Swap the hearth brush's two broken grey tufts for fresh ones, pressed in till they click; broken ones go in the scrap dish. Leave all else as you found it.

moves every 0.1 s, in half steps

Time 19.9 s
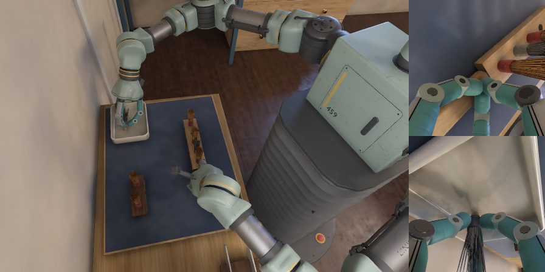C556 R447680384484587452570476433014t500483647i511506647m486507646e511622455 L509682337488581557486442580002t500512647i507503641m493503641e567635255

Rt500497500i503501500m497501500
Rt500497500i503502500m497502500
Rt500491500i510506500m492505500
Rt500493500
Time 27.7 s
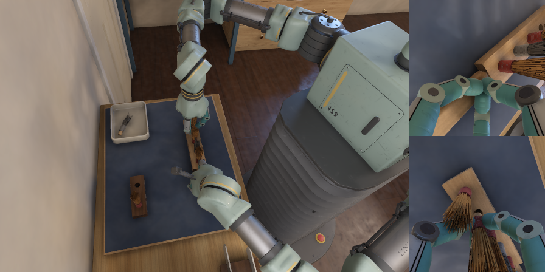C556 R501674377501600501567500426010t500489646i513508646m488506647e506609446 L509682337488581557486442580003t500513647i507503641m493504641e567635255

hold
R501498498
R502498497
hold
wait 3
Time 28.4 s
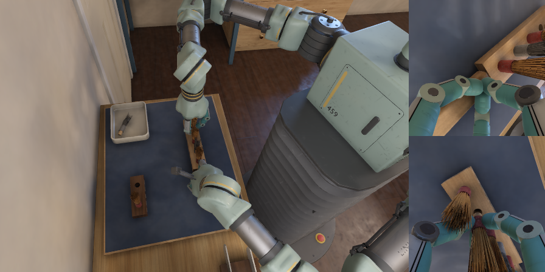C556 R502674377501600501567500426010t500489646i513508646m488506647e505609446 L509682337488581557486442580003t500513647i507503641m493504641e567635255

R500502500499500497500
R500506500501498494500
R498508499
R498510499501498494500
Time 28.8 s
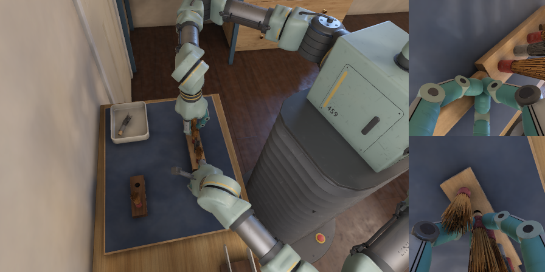C556 R501675377504600501568498426010t500489646i513508646m488506647e505609446 L509682337488581557486442580003t500513647i507503641m493504641e567635255

R498512499
R500514500
R503518499499500502500t500515492i479488486m523490486
R503520499500500504500
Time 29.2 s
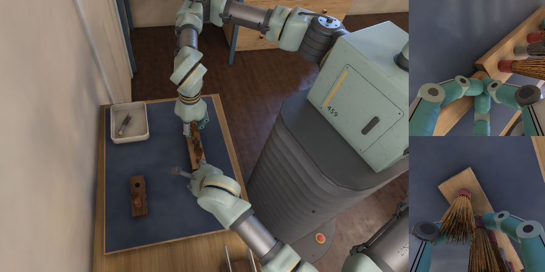C556 R501678377504600501568498426010t500489646i513508646m488507647e505611445 L509682337488581557486442580003t500513647i507503641m493504641e567635255

R504522500499500506500
R502522501
R502522501
R502524501t500516491i478488485m524489485
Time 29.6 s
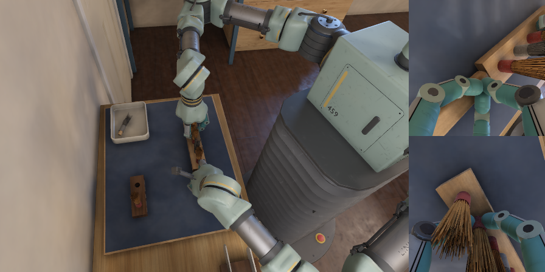C556 R501680377502600500568499426010t500489646i513507646m489507646e505612446 L509682337488581557486442580003t500513647i507503641m493504641e567635255

Rt500518490i475487483m526488483
Rt500521487i474485482m527484480
Rt500522486i473485481m528484479
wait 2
R503508499
R503500499
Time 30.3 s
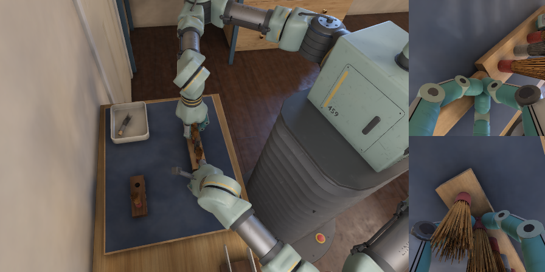C556 R501680377502600500568499426009t500489645i513507645m489505646e505613446 L509682337488581557486442580003t500513647i507503641m493504641e567635255

R503494499
R503492499
R503492499
hold
hold
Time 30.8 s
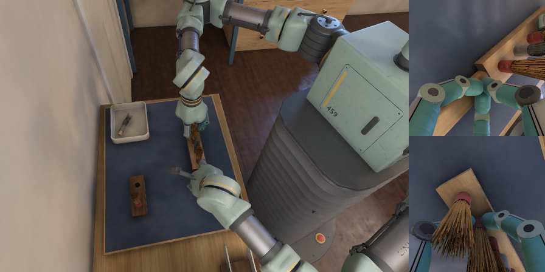C556 R501680377502600500568499426010t500489646i513507646m489505646e505612446 L509682337488581557486442580003t500513647i507503641m493504641e567635255

R503498499
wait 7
Rt500519489i476487484m525487482
R501496498t500508496i489494495m511494494
R501494498t500499500i501500500m499500500
Rt500498500i501501500m499501500
Rt500498500i502502500m498502500
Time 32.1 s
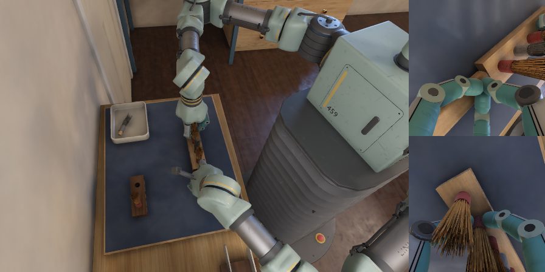C556 R502680377502600500568499426014t500487646i515508646m486506647e505612446 L509682337488581557486442580003t500513647i507503641m493504641e567635255

Rt500497499i503502499m498502499
Rt500488500i509505500m491506500
Ri508504500
Ri504503501
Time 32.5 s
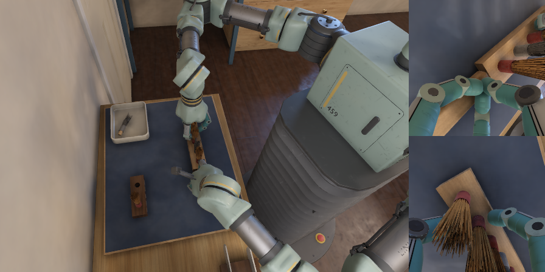C556 R502679377502600500568499426031t500477646i522512646m480511646e505612446 L509682337488581557486442580003t500513647i507503641m493504641e567635255

hold
hold
Rm500501500
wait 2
R503496499501500503500
R504494498500500504500
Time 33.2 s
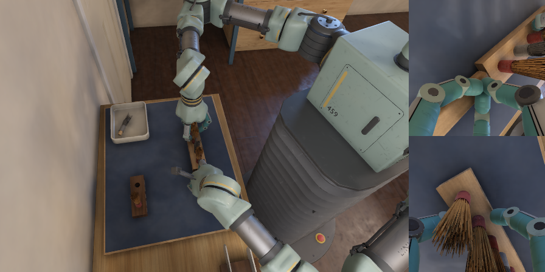C556 R502679377502600500568499426036t500474646i522513647m478513647e505612446 L509682337488581557486442580003t500513647i507503641m493504641e567635255

R504490498
R501486498
R498474499
R498458499
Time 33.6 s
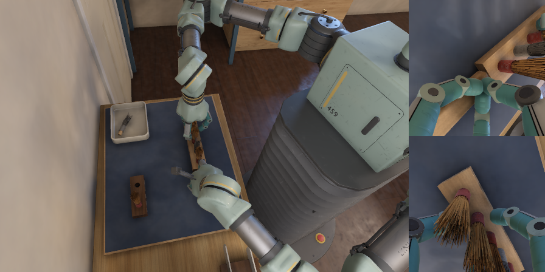C556 R502677376500600500568500426036t500474646i522513647m478513647e505611446 L509682337488581557486442580003t500513647i507503641m493504641e567635255

R498430499
R502406497
R506400478
R511410453
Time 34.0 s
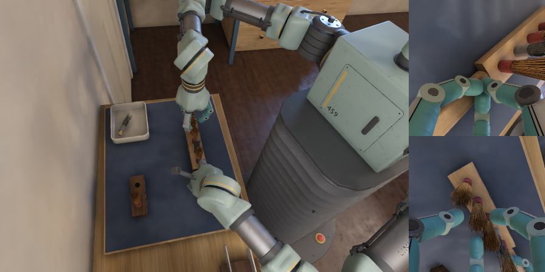C556 R502663375500600500568500426036t500474646i522513647m477512647e505605446 L509682337488581557486442580003t500513647i507503641m493504641e567635255

R515442426
R519474410
R518496416
R515504437
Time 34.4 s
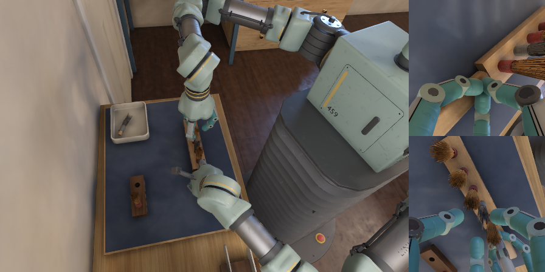C556 R504658362500600501568500426036t500474646i522513647m478513647e501601433 L509682337488581557486441580003t500513647i507503641m493504641e567635255

R509504464
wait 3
R500498500
hold
hold
R499512502
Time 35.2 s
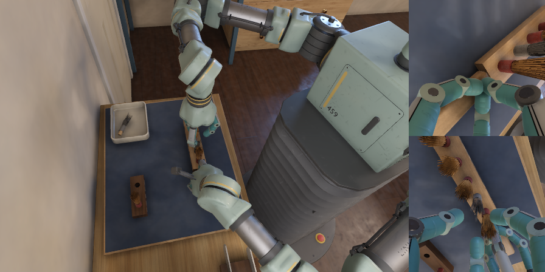C556 R505659359500600500568500426036t500474646i522513647m478513647e500601428 L509682337488581557486442580003t500513647i507503641m493504641e567635255

R499530502
R499558502
R499576502
R502582501
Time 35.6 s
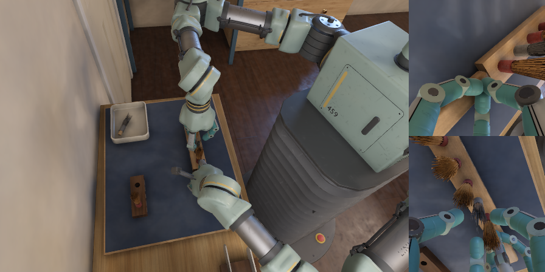C556 R505666359500600500568500426036t500474646i522513647m477513647e499606428 L509682337488581557486442580003t500513647i507503641m493504641e567635255

R503578502t500504500i496498500m504498500
R504562500i496497500m505497500e499536502
R504546500t500504500i496497500e499524497
R504526500t500504500i495497500m505497500
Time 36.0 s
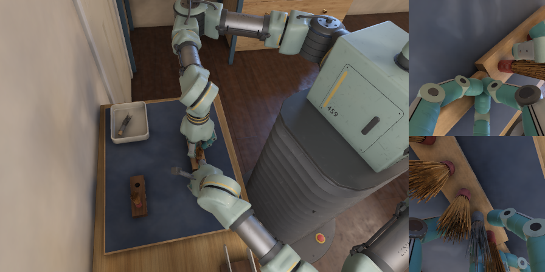C556 R505677359500600500568500426027t500478646i519511647m482511647e499612428 L509682337488581557486442580003t500513647i507503641m493504641e567635255

Rt500504500i495497500m505497500
Rt500504500i495497500m505497500
Rt500504501i495497500m501500500
Rt500504501i495497500
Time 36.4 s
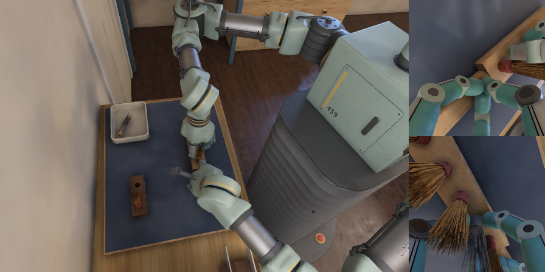C556 R506679359500600500568500426017t500483647i513508647m485508647e499613428 L509682337488581557486441580003t500513647i507503641m493504641e567635255

Rt500505500i497499500
Rt500506499i500500499
Rt500509495i488493493m512493494
Rt500517491i477487485m523487486
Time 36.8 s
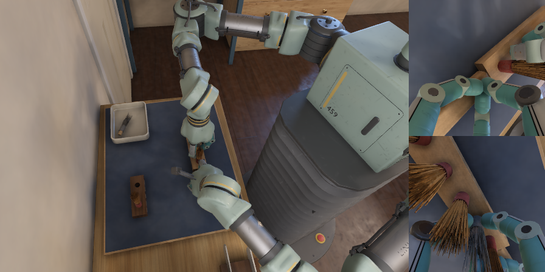C556 R506679359500600500568500426012t500487647i512507647m486507646e499613428 L509682337488581557486442580003t500513647i507503641m493504641e567635255

R501490498t500523486i470483477m529484479
R501482498t500522486
R500474500
R498466499498500499500i472484478
R497470498499500497500t500521487
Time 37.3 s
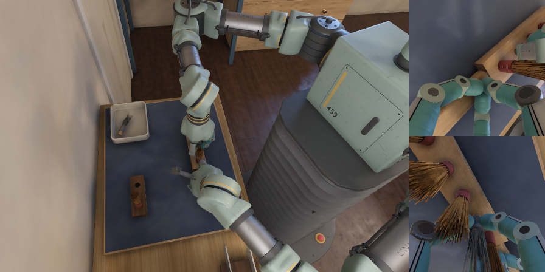C556 R505676359500600500568500426010t500488646i511506646m487507646e499611429 L509682337488581557486442580003t500513647i507503641m493504641e567635255

R495474497500500493500
hold
hold
Rt500520488i472485479m527485481
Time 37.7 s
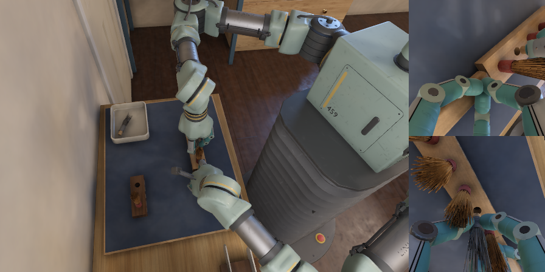C556 R505673359504600500568498426010t500488646i511506646m487507646e499610429 L509682337488581557486442580003t500513647i507503641m493504641e567635255

Rt500514492i479489486m520489487
hold
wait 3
R499500502
hold
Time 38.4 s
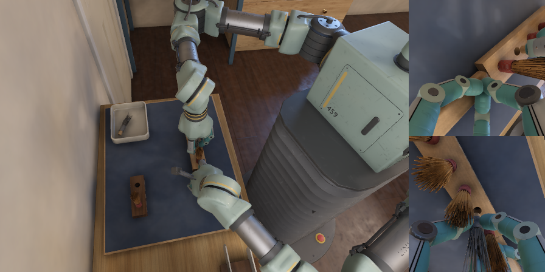C556 R505673359504600500568498426011t500487646i511506646m487507646e499610429 L509682337488581557486442580003t500513647i507503641m493504641e567635255

hold
hold
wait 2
R488494498502502501500
R469486494 Lt500496499
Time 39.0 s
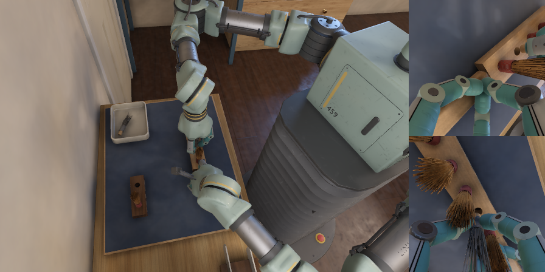C556 R505673359504600500568498426011t500487646i511506646m487507646e499610429 L509682337488581557486442580003t500513647i507503641m493504641e567635255

R439476486501502503500
R415468484500500504500
R395464486500500504500
R384462493499500506500
